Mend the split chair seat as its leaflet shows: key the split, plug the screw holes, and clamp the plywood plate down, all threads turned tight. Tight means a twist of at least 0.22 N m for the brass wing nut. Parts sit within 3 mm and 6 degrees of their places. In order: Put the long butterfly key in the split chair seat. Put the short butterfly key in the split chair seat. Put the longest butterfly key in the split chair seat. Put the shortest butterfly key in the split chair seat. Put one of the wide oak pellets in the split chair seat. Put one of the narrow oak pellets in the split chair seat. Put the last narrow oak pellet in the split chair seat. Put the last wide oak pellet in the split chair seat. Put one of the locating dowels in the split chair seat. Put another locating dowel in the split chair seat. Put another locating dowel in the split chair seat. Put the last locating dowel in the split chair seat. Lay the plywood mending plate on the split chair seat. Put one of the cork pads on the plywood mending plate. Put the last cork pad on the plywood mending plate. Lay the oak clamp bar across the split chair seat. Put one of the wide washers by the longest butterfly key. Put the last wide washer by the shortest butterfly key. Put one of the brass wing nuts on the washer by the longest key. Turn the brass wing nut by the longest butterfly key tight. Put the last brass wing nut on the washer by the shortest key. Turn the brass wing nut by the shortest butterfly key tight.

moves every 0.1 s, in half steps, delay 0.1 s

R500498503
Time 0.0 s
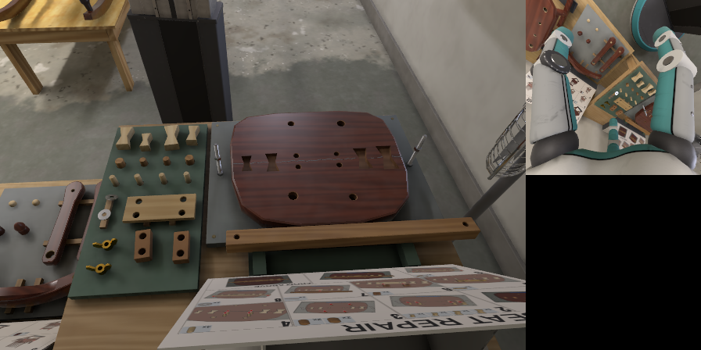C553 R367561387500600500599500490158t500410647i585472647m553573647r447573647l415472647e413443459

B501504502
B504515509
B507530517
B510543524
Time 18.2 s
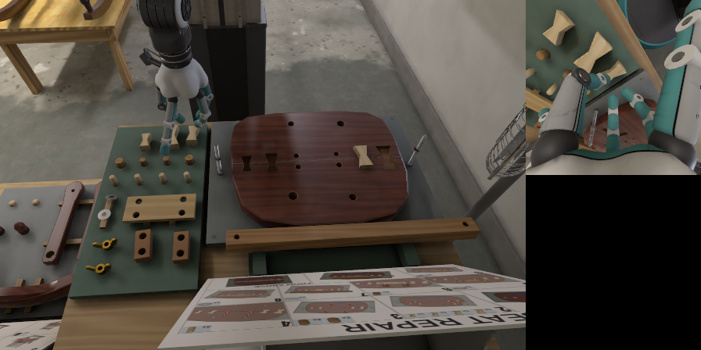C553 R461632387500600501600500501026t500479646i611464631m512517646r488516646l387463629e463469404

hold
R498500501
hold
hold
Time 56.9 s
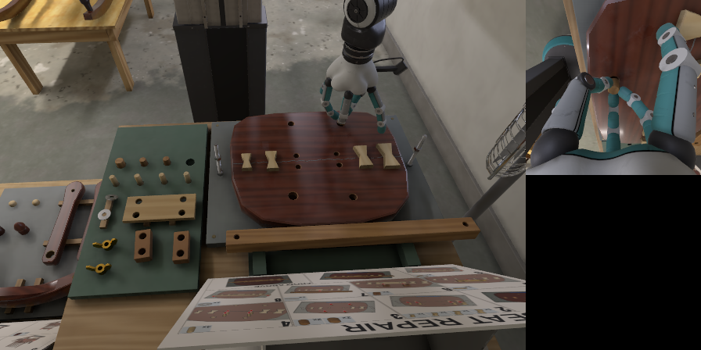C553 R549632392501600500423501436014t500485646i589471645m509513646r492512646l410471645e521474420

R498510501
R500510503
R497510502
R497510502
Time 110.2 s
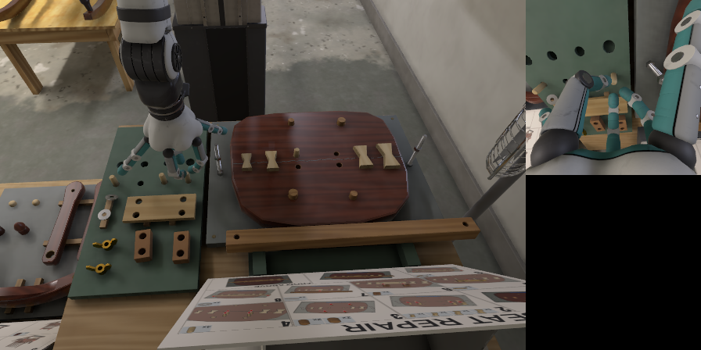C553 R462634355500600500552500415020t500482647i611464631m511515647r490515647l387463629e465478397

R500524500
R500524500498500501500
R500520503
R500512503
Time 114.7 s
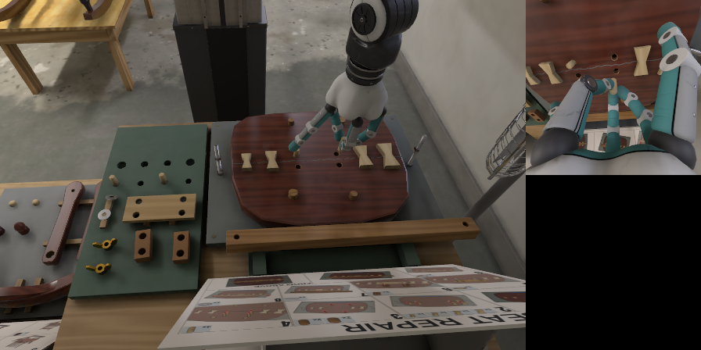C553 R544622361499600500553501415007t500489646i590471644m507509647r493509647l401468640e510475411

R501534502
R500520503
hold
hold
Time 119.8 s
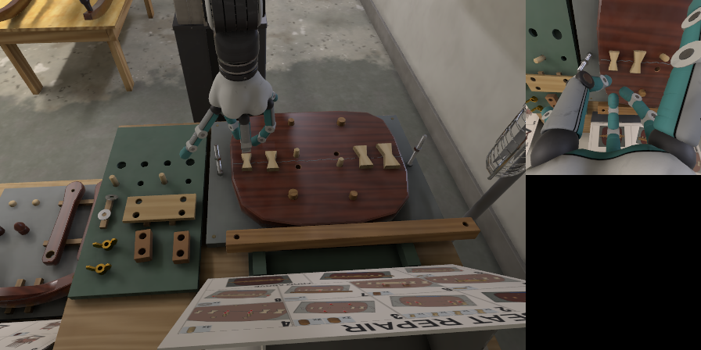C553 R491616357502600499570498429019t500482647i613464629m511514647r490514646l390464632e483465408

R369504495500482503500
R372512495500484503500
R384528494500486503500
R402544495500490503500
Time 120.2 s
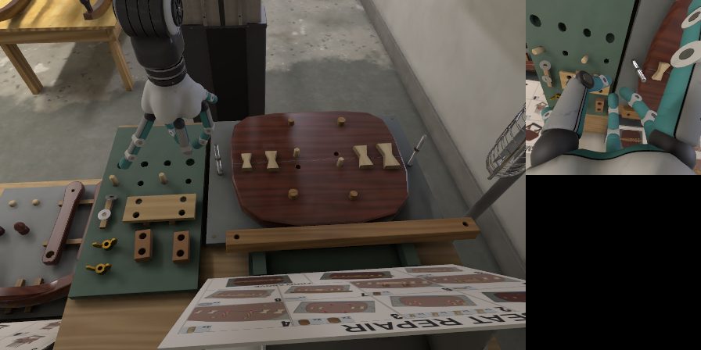C553 R463618355501600500579499438019t500482647i613464629m511514647r490514646l389464631e468466407

R428556496
R456558498500498503500
R477552499
R491540502
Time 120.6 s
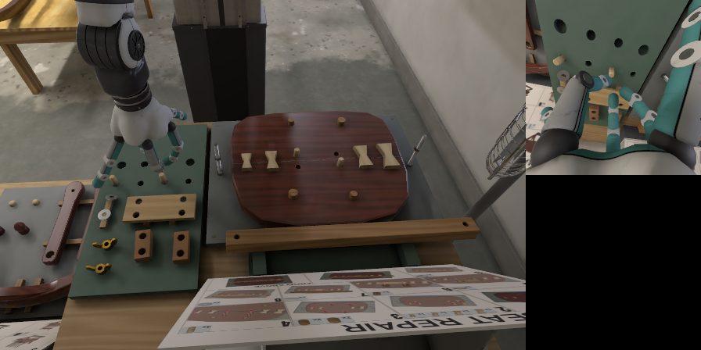C553 R449630354500600500581500441019t500482647i613464629m511514647r490514646l389464631e458475400

R497524502
hold
hold
hold
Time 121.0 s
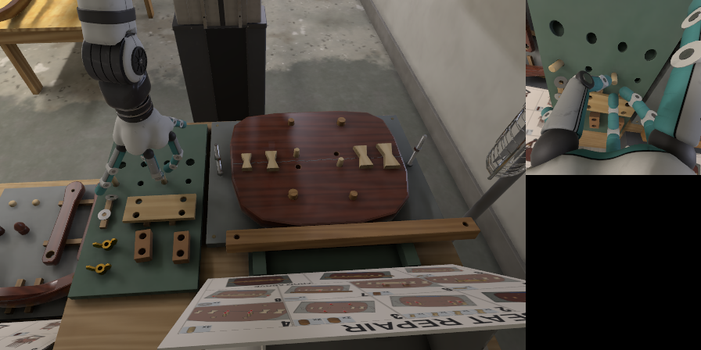C553 R449634354500600500581500441019t500482647i613464629m511514647r490514646l389464631e457479397

hold
hold
hold
R501500502
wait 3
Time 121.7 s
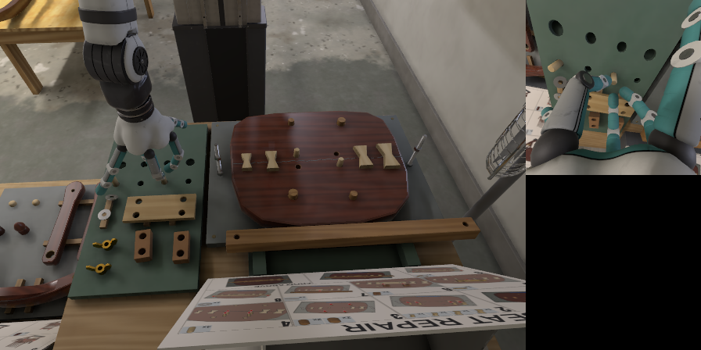C553 R449634354500600500581500441019t500482647i613464629m511514647r490514646l389464631e457479397

R500506503
R500516503
R500522503
R501524502502498499500
R501520502
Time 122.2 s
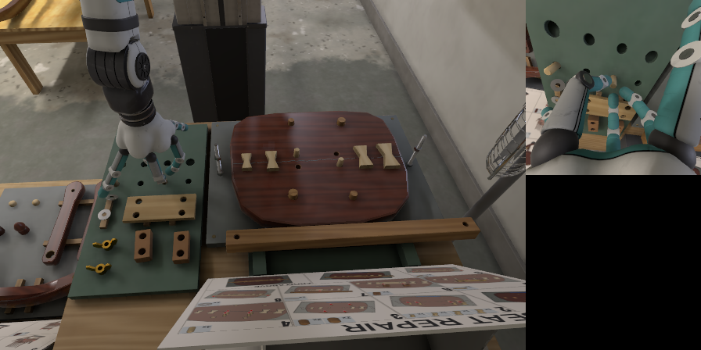C553 R449637354500600500581500441019t500482647i613464629m511514647r490514646l389464631e457482395

R500514503
hold
hold
hold
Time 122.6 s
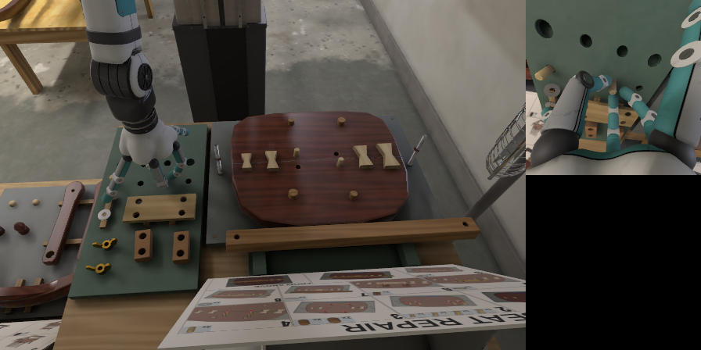C553 R449641354500600500582500442019t500482647i613464629m511514647r490514646l389464631e456484394

Rt500504500m498498500r501498501l498499498
Rt500506500m497496500r502497501
Rt500506499m497496500r503496500
Rt500506500m497496500r504495500
Rt500505500m497496500r504495500
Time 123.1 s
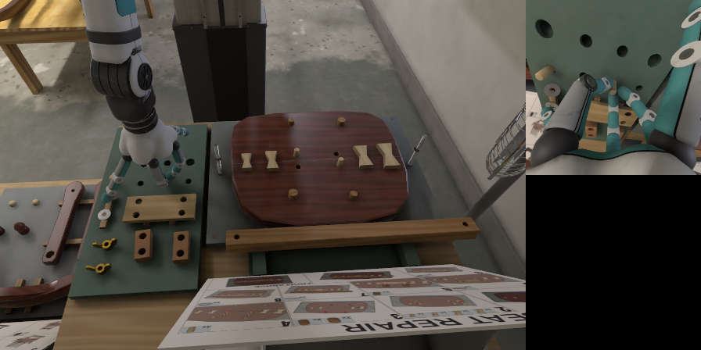C553 R449641354500600500582500442012t500487647i613464629m509512647r491512647l389464631e456484394

Rt500502499m499498499r501498499
Rt500506495i498500502m496495496r504495495l500500499
Rt500510493i494502505m494493494r506492493l503501503
Rt500511493m494493494l506502505
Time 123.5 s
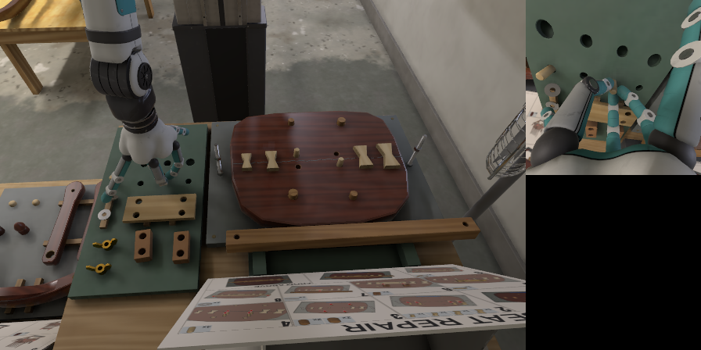C553 R449641354500600500582500442009t500489647i613464629m508510647r492510647l389464631e456484394

Ri494502505l506502505
Ri494502505l506502504
Ri494502505l505502504
R498490501i494502504l505501503
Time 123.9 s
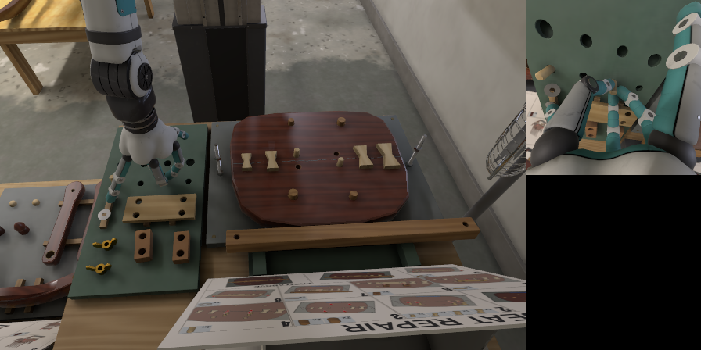C553 R449641354500600500582500442007t500490646i605466636m507510646r493510647l397467637e456484394

R498472501i493502504l505501503
R504448502i494502504l503501502
R510424503i493502504l504501502
R522410503
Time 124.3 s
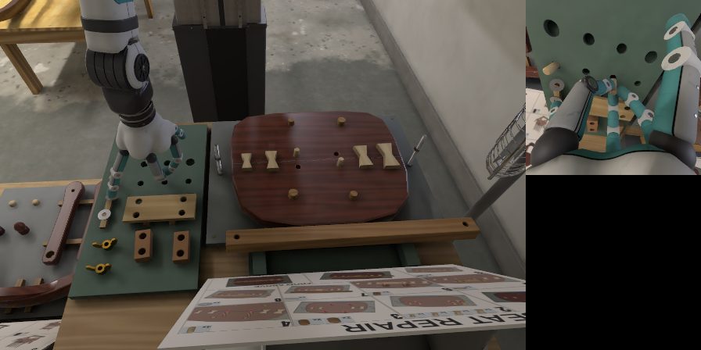C553 R449635354500600500582500442007t500490646i597469641m507510646r493510647l402468641e457480397

R541410505
R564420505i497501501l503501502
R584434505
R602450507
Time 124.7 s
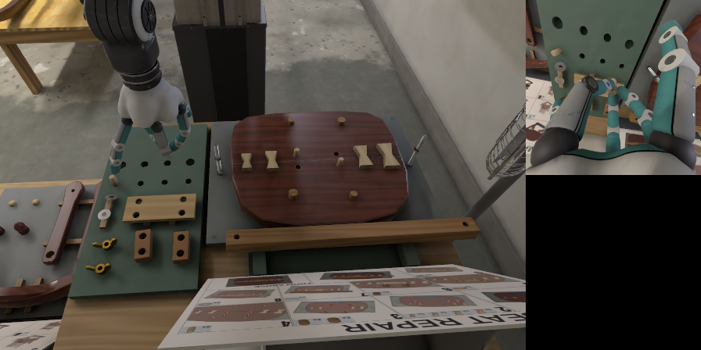C553 R458617355500600500582500442007t500490646i591470644m507510646r493510647l406469643e464466407

R618466508
R627480511
R632494510i499500500m495493496r506492494l499500499
R630508508
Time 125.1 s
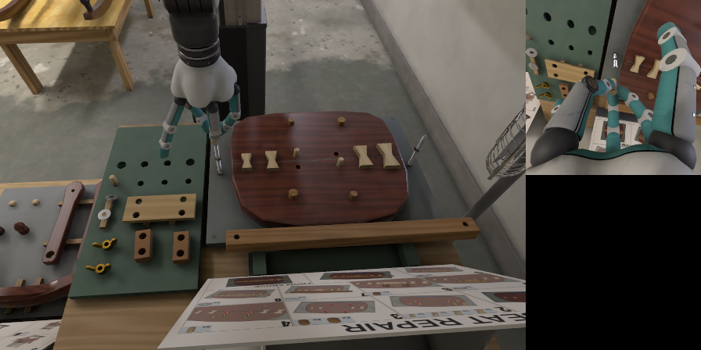C553 R483609356500600500581500442007t500490646i590471645m507510646r493510647l408470644e477461412

R626520509500500497500
R613532508l502501501
R596546509
R569558506
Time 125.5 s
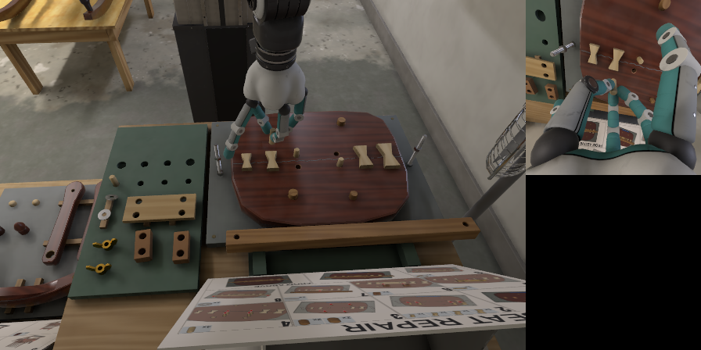C553 R510613358500600501581501442007t500490646i589471645m508510646r493510646l407470644e491465411

R542562504
R521554502
R507538502
R501522502
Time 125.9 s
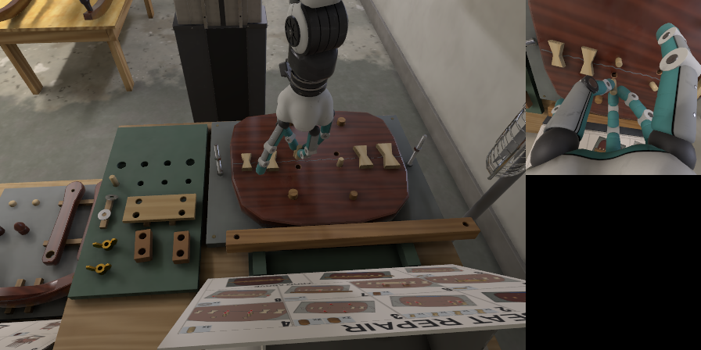C553 R522625359500600501581500442007t500490646i589471645m508510646r493510646l409471645e500474405

hold
hold
hold
R497498502
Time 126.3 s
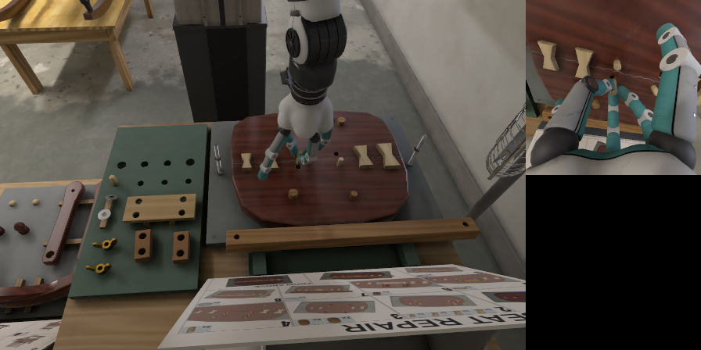C553 R522628359501600501581500442007t500490646i589471645m508510646r493510646l409471645e501476404

hold
R497498502
R497498502
hold
R497498502
Rm494493495r507493495l501500500
hold
R497502500500500497500
R497508500501500494500
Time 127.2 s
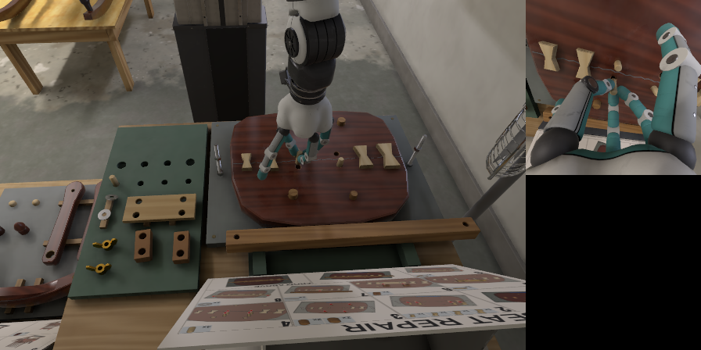C553 R522628359501600500581500442007t500490646i589471645m507510646r493510646l410471645e501476404

R496510501500500493500
R496510501
R498510501
R498510501
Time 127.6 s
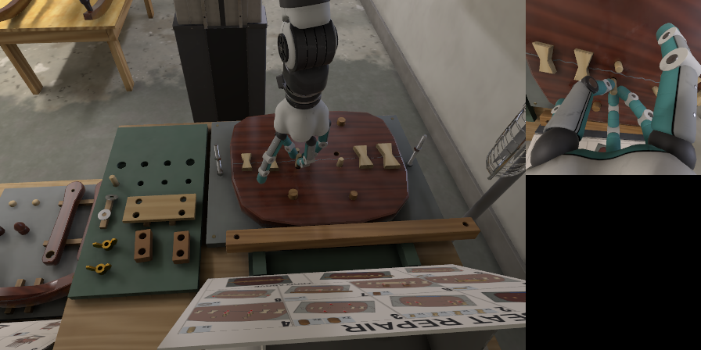C553 R521631359504600501581497442007t500490646i589471645m507510646r493510646l410471645e500478402

R498508501
R498508501
R498508501
R497510502
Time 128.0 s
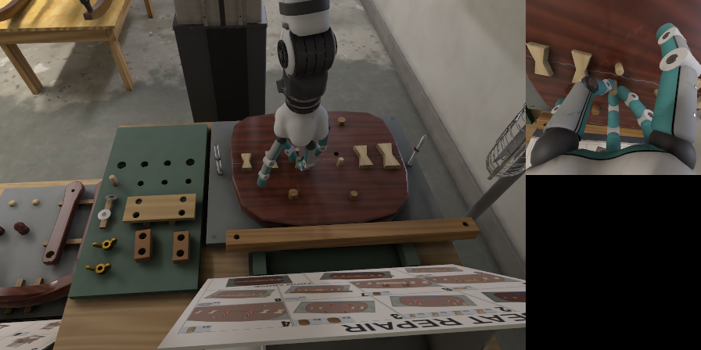C553 R522633359504600501581497442007t500490646i589471645m507510646r493510646l410471645e500480401

R497508502
hold
hold
Rt500508495m495494496r505493496l501500500
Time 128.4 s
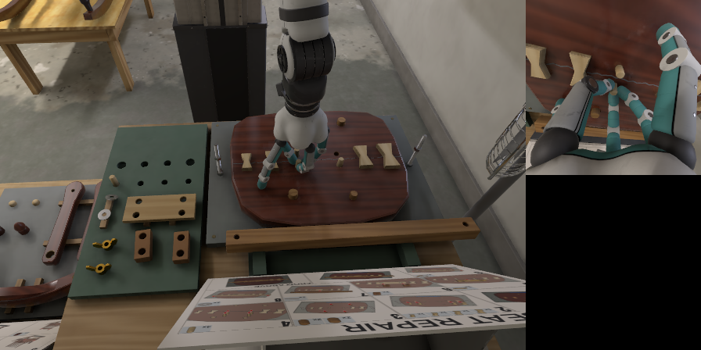C553 R522635359504600501581497442007t500490646i589471645m507510646r493510646l410471645e500481401

R498500501t500503498m498498498r502497498
Rt500499500m501500500r500500499l499500500
Rr500501500l499500500
Rm500501500r500501500
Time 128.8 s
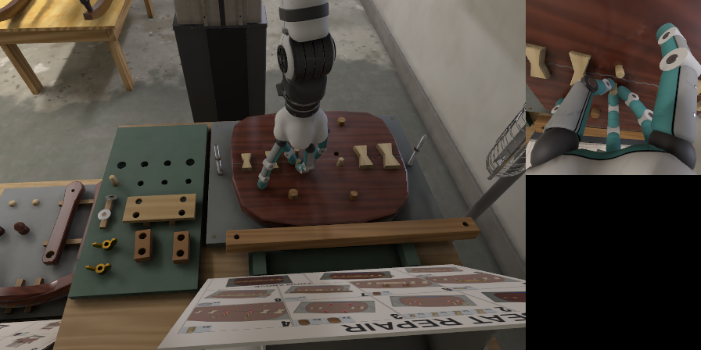C553 R522635358504600501581497442009t500489646i589471645m508510646r492511646l411471645e500481401

Rt500499500m500501500r499501500
Rt500497500i502499499m501502500r498502500l499500499
Rt500495500m502504500r497504500
Ri504499498m502503500r498503500l496499498
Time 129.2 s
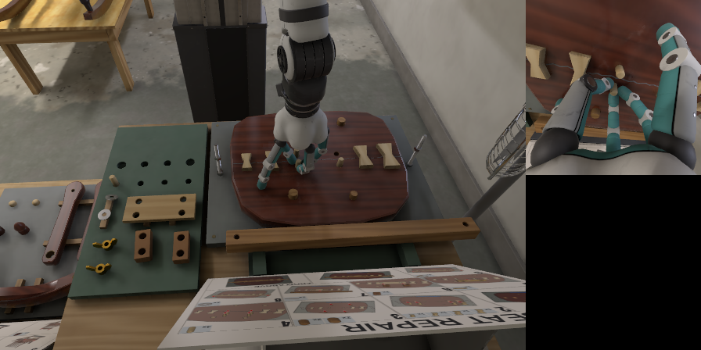C553 R522635358504600501581497442012t500487646i589471645m509512647r491512646l410471645e500481401

Ri511497494m501502500r499501500l489496494
Rt500499500i513496492l487496492
Rt500499500i515495490l487496491
Ri512496491l489496492
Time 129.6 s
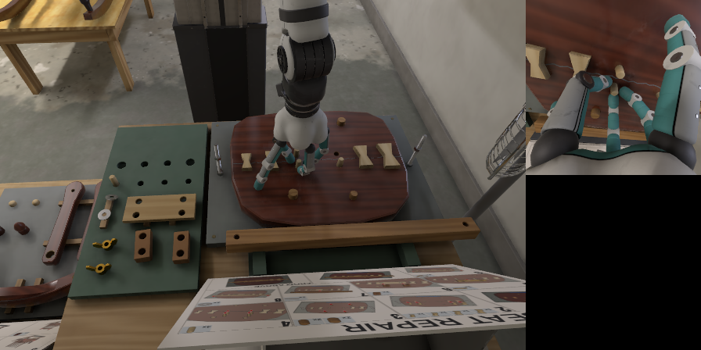C553 R522635358504600501581497442019t500483646i599468639m511514647r490515646l401468639e500481401

R497484502i509497493l492497494
R497468502l495498495
R484450502
R466440501l498500498
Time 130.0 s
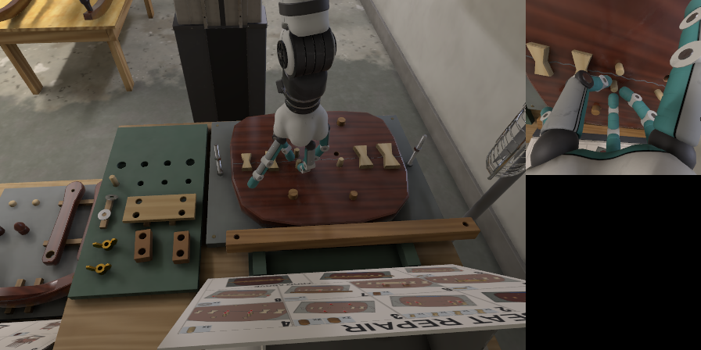C553 R521632358504600500581497442020t500482646i612464630m511514647r490515646l389464631e500479402

R436440498500496500500l496499496
R409450498501492502500l496499496
R388462496501486502500
R376472494500482503500
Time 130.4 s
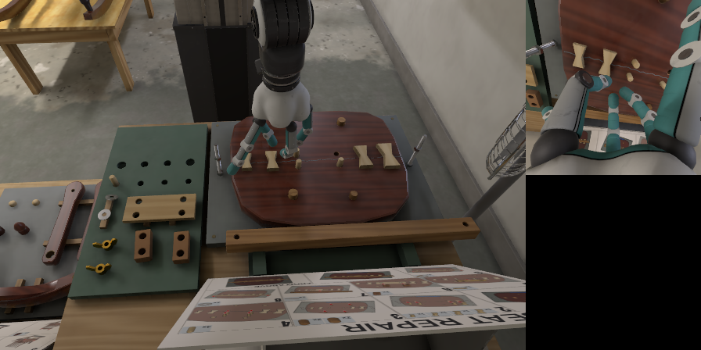C553 R509620358504600501583497444020t500482646i612464630m511515647r490515646l390464632e491469406

R370482496500480503500
R369488497500478503500
R369494495500476503500
R369498495498474504500
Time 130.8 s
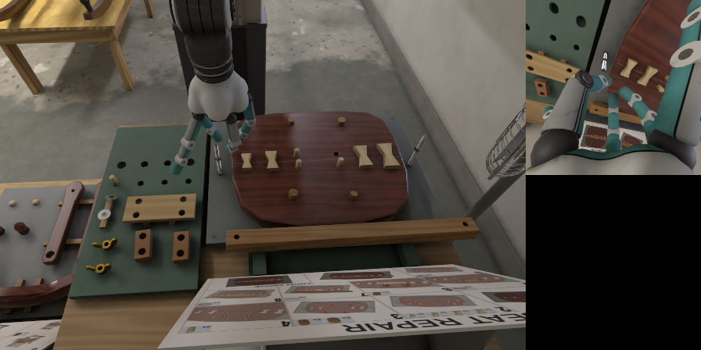C553 R482616356503600501590497457020t500482646i612464630m511515647r490515646l391465632e475465407

R369504495498474504500
R369508495500476503500
R369516495500478503500
R374522494498480504500
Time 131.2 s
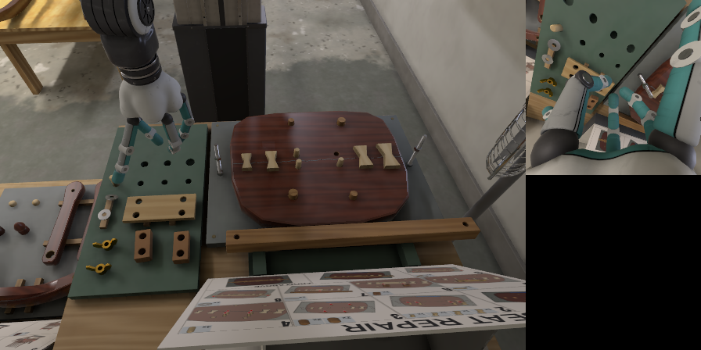C553 R454616355502600501597498475020t500482646i612464630m511515647r490515646l391465632e461466407

R388534496498484504500
R406542497500488503500
R432550498500492503500
R454552499500496503500
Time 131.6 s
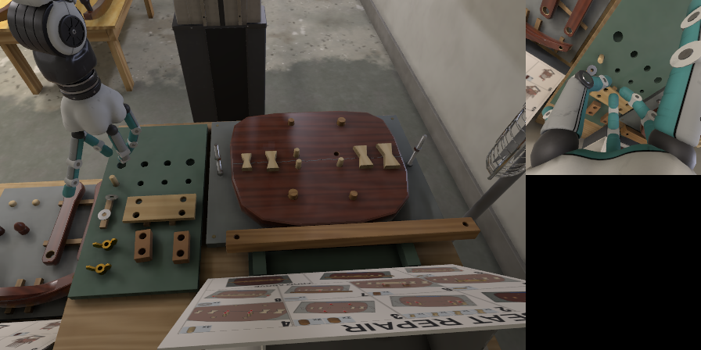C553 R429623353501600500599499487020t500482646i612464630m511515647r490515646l391465632e447474404

R477544499
R491532502
R500516503
R501504502
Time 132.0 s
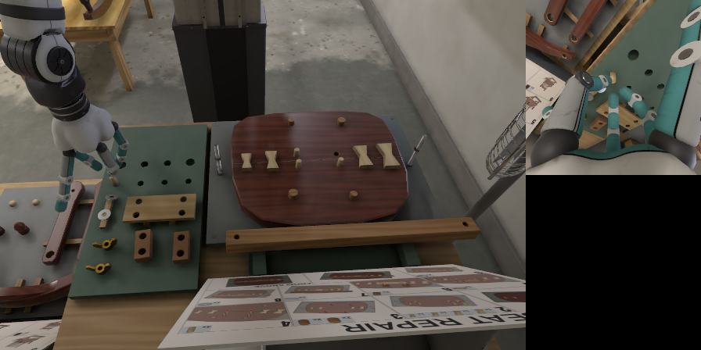C553 R423633353500600500599500489020t500482646i612464630m511515647r490515646l391465632e442482400

hold
hold
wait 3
R503498500
hold
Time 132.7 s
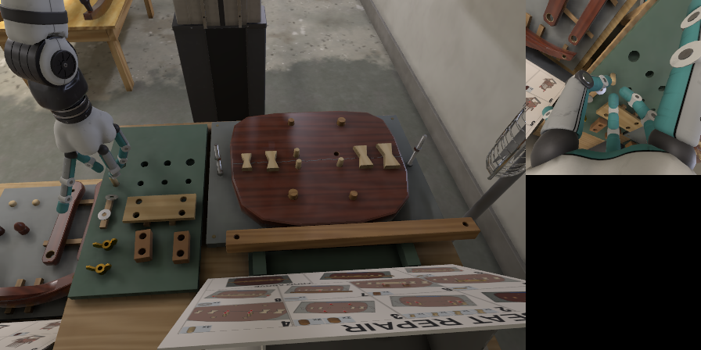C553 R423634353500600500599500489020t500482646i612464630m511515647r490515646l391465632e442482399

hold
hold
R500508503
R498518501500498500500
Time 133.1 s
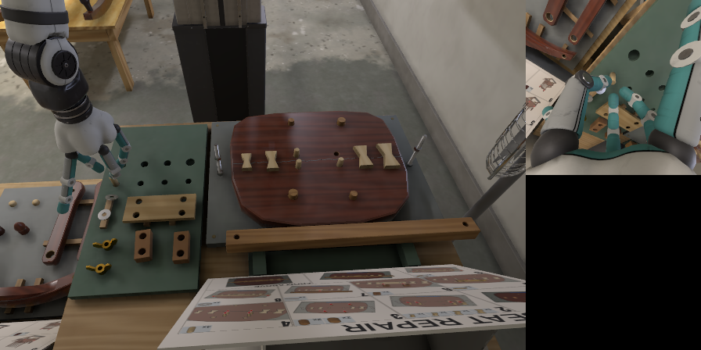C553 R423634353500600500599500489020t500482646i612464630m511515647r490515646l391465632e442482399

R500526500
R500526500
R501520502
R500512503
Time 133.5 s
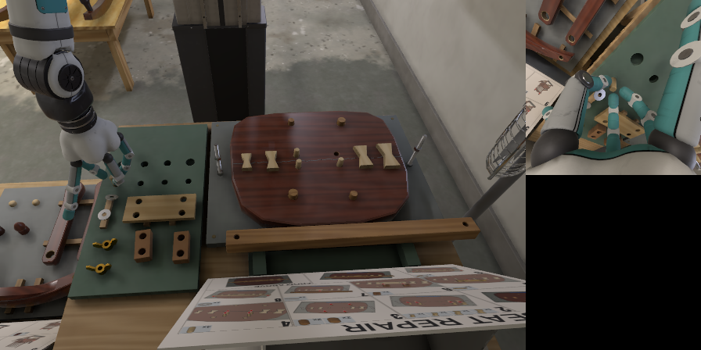C553 R423640353500600500600500490020t500482646i612464630m511515647r490515646l391465632e441486397

R500506503
hold
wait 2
Rt500503500m498497500r502497500
Rt500504500m497496500r503496500
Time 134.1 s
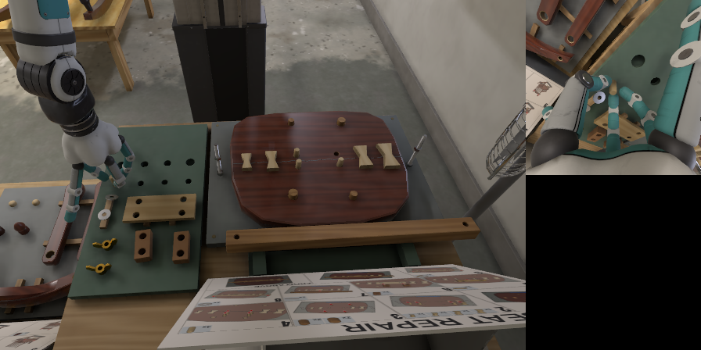C553 R423641353500600500600500490020t500482646i612464630m511515647r490515646l391465632e441488396

Rt500504500m497496500
Rt500504500m497496500r503496500
Rt500504500m497496500r503496500
Rt500499500m497495500r500499500
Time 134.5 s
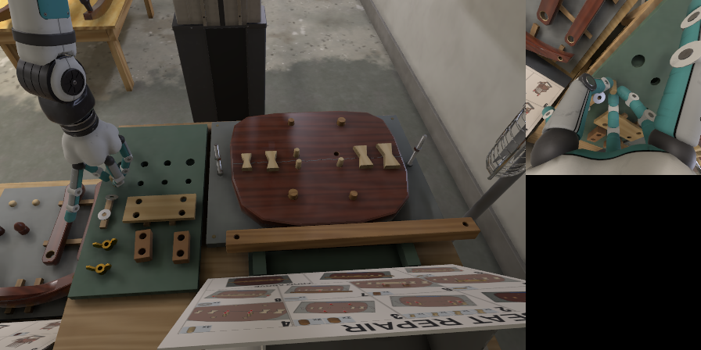C553 R423641353500600500600500490010t500487646i612464630m508511647r492511647l391465632e441488396

R501500502499500498500t500502498m498497498r502497498l497499497
Rt500507496i497501503m496495496r504495496l499500499
Rt500509495i494502505m496496495r505495496l503501502
R500498503t500508496i494502505l505502504
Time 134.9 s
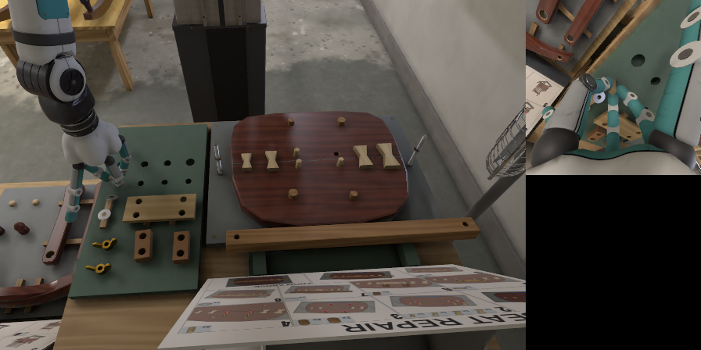C553 R423641353500600500600500490008t500487646i612464630m507509647r493509647l391465633e441488397

Ri494502505l505501504
Ri494502505l503501502
Ri494502505r504494496
Ri494502504m495494496
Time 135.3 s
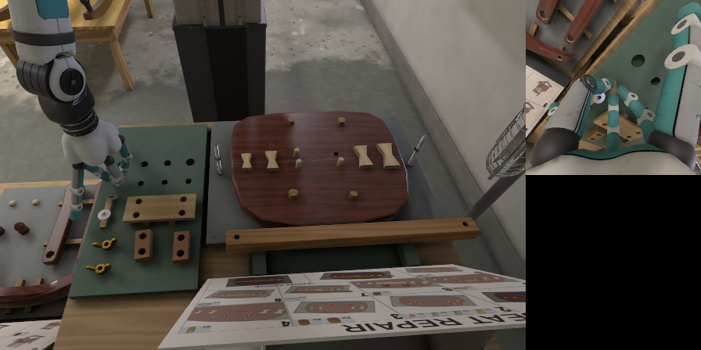C553 R423641353500600500600500490007t500488646i604466636m507509646r493510647l399467639e441488397

R501488502i495502503l503501502
R501472502i496501502l505501503
R504450502t500508496i495502503
R512428503i495502503r505494496l503501502
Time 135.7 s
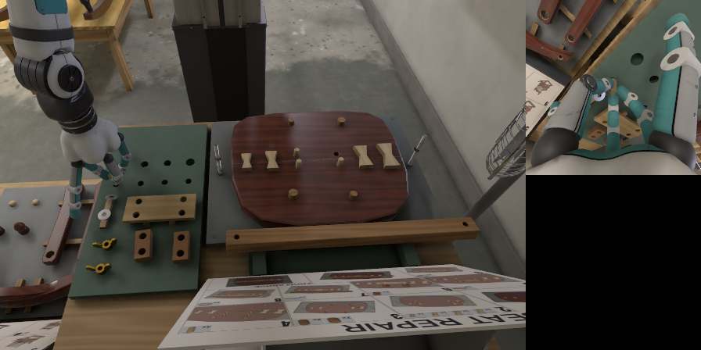C553 R423639353500600500600500490007t500488646i597468641m507509646r493510646l402468641e441486398

R529418506i495502503l502501501
R550418508t500509495r505493495
R576428511t500510494m494493495r506492494
R597440513l502501501
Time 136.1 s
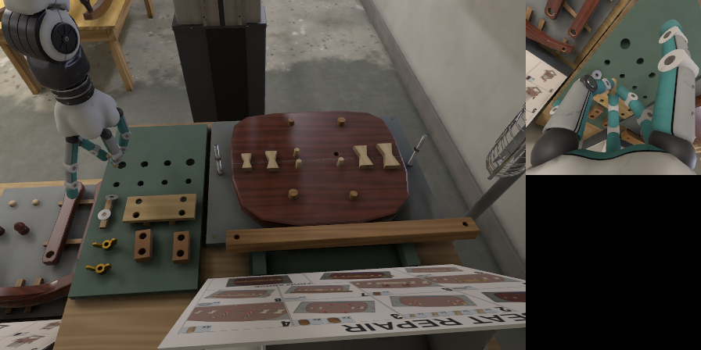C553 R429622354500600499600500490007t500488646i592470644m507509646r493510646l406469643e447473404

R611454515i499500500
R622466517t500509495r506492495l502501501
R627478518
R630486518i498500501l502501501
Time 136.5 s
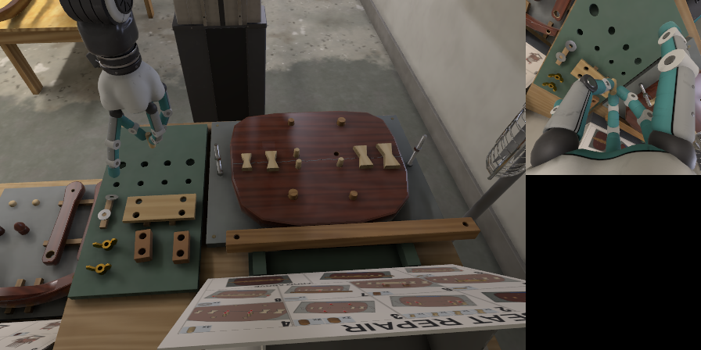C553 R453612357500600500599500490007t500489646i591471645m507509646r493510646l407470644e461463410

R630494518
R630498518
R630498518
R630500518502500499500
